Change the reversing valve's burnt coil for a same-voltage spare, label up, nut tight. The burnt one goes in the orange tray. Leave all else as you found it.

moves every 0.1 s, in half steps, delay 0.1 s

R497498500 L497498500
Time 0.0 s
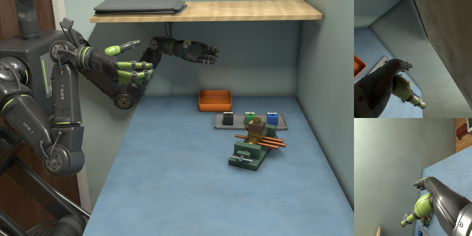C524 R474574521596488527529534411096t515488623i521606624m504606625r487607622l472604602e416642505 L517595613525487404405478478096t515512623i521394624m504394625r487393622l472396602e439658670

R502506496498500504500 L493504495
R509516489498500510500 L487516485
R519530480496500517500 L477528472
R527544473493500522500 L472540463
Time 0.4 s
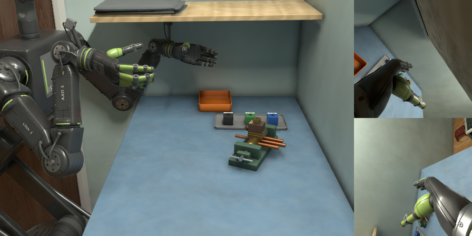C524 R475577519596494527527535410096t515488623i521606624m504606625r487607622l472604602e415642504 L516597611525487404405478478096t515512623i521394624m504394625r487393622l472396602e437659669

R531548472492500526500 L469544460
R530546473492500526500 L469542463
R524538479495500521500e488496484 L475536469
R516528485495500515500 L481526476
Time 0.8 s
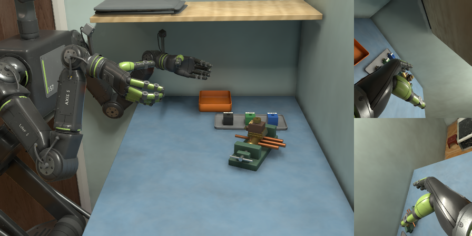C524 R482588513595514527521534408096t515488623i521606624m504606625r487607622l472604602e412643501 L509607603525486404405478478096t515512623i521394624m504394625r487393622l472396602e428666664

R509514492497500508500 L488512487
L494504497
hold
hold
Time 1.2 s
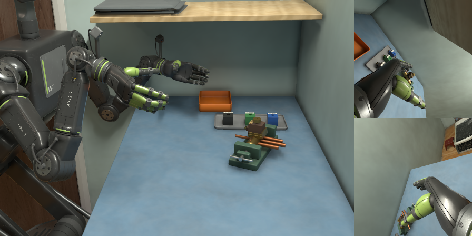C524 R484591511594519527519534408096t515488623i521606624m504606625r487607622l472604602e411642500 L508610600525486404405478478096t515512623i521394624m504394625r487393622l472396602e424668661

hold
R497498500
hold
L496496501
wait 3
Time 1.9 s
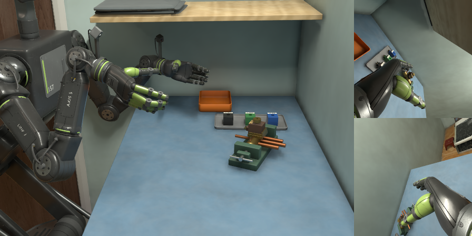C524 R484591511594519527519534408096t515488623i521606624m504606625r487607622l472604602e411642500 L507610600525487404405478478096t515512623i521394624m504394625r487393622l472396602e424668662

B500499503
B499495509
B497491518
B495486527
B495482536
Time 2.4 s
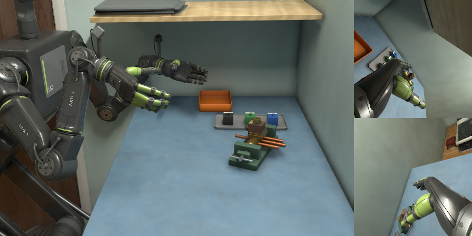C524 R486591513594519530522534408096t515488623i521606624m504606625r487607622l472604602e413642499 L507610603528486405406478475096t515512623i521394624m504394625r487393622l472396602e421668661

B494478545
B493474552
B492470559
B492467564
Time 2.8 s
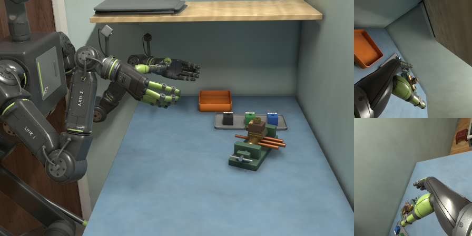C524 R491591521589519542534534412096t515488623i521606624m504606625r487607622l472604602e421642497 L500610613540486409410478463096t515512623i521394624m504394625r487393622l472396602e408668659

B491465569
B490463573
B490461577
B490460580
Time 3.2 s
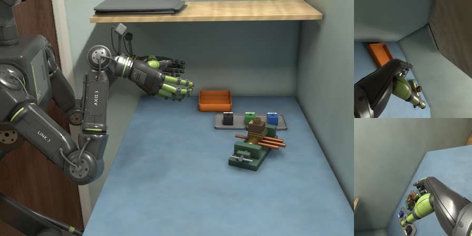C524 R498591534578519559551534421096t515488623i521606624m504606625r487607622l472604602e434642496 L487610625558486420419478445096t515512623i521394624m504394625r487393622l472396602e387668652

B491460580
B491459580
B490460578
B490461576
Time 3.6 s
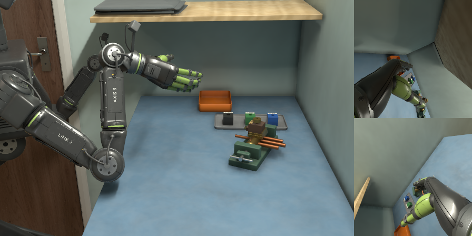C524 R502591551561519577569534436096t515488623i521606624m504606625r487607622l472604602e449642499 L469610637576486437435478427096t515512623i521394624m504394625r487393622l472396602e366668638

B491463573
B491465569
B492468564
B493471558
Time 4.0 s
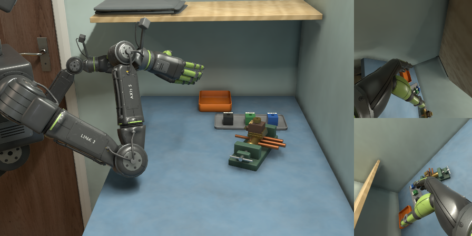C524 R503591567542519589582534453096t515488623i521606624m504606625r487607622l472604602e463642504 L451610643588487455453478414096t515512623i521394624m504394625r487393622l472396602e350668621

B493475551
L499498501 B494479543
B495482535
B496486527
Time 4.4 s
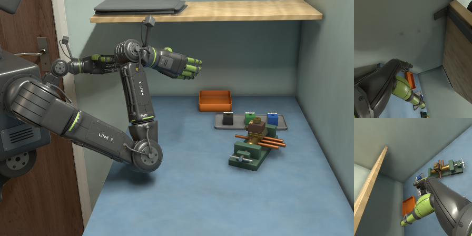C524 R501591578528519594588534467096t515488623i521606624m504606625r487607622l472604602e471642510 L438609645594487470468478408096t515512623i521394624m504394625r487393622l472396602e341668608

B497491517
B499496508
hold
hold
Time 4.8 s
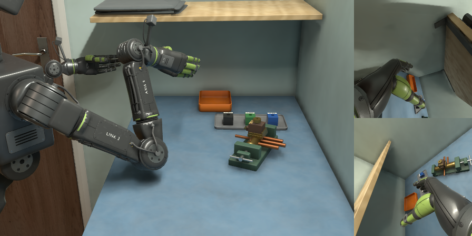C524 R500591581522519596590534472096t515488623i521606624m504606625r487607622l472604602e474642512 L433609645596487476473478406096t515512623i521394624m504394625r487393622l472396602e339668602

hold
hold
hold
L499498499
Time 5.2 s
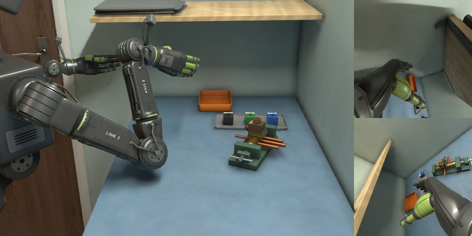C524 R499591582522519596590534472096t515488623i521606624m504606625r487607622l472604602e474642512 L433610646596486476473478406096t515512623i521394624m504394625r487393622l472396602e339668603

Ri501500500r500487501l500497502
Ri502500500m501500500r500460494l502476507
Rm502500500r502439468l506444494
Ri502500500m502500500r503448451l507438465
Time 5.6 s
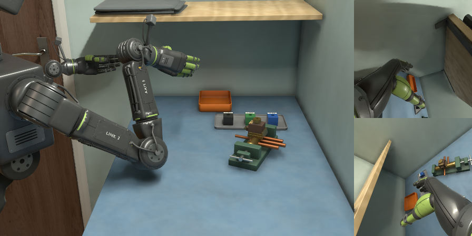C524 R499591582522519596590534472096t515488623i522605624m504606625r487591622l472598605e474642512 L433610646596486476473478406096t515512623i521394624m504394625r487393622l472396602e339668603

Rr502474452l505460454
Rr501494473l502489463
Rl500500487
Rl501500497
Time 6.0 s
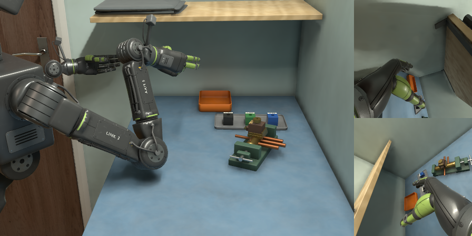C524 R499591582522519596590534472096t515488623i524605624m506606625r490540569l479538565e474642512 L433610646596486476473478406096t515512623i521394624m504394625r487393622l472396602e339668603

Rr500500499l501500498
Rl501500498 Li501500500r500513502l500503502
Li502500500m501500500r501546492l502524507
Rl500501499 Lm502500500r502562468l506556494
Li502500500r502551450l507562465
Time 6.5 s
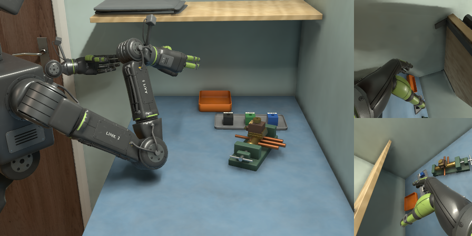C524 R499591582522519596590534472096t515488623i524605624m506606625r490540566l479538561e474642512 L433610646596486476473478406096t515512623i522395624m504394625r488410623l472402605e339668603

Lr501522456l504540454
Lr501505477l502511463
Ll501500487
Rt500502501i500497501m500498500 Lr501500498l500499496
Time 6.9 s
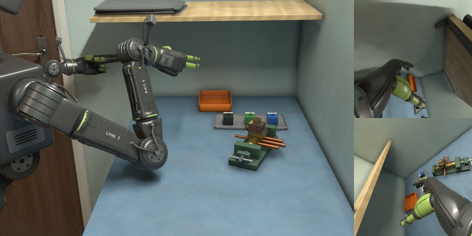C524 R499591582522519596590534472096t515488623i524605624m506606625r490540566l479539560e474642512 L433610646596486476473478406096t515512623i524395624m506394625r489460571l478462565e339668603

R509502495496500501500t500512501i500485501m500488500 L496500496501500504500r500500498l500500498
R522508488489500502500t500511501 L492502494505502512500r500500498l500499497
R538514482481500503500t500514501i500489500m500488500 L489506491509504519500r500500498l501500498
R549520477476502506500t500512500i500490500m500488500 L486508488510504526500r500500498
